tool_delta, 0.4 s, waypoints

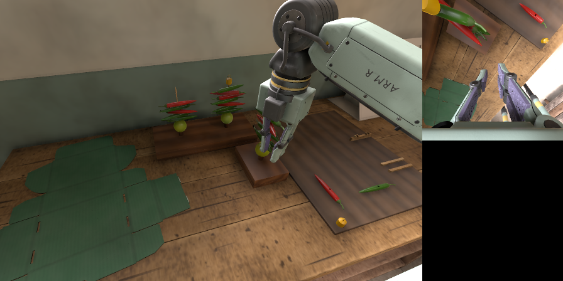R 135 311 341, 0 100 0, 73 0 -68, 21. Base. Camera 1358, 0 65 76, 100 0 0

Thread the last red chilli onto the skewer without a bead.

R530557520499500449500 B500500500
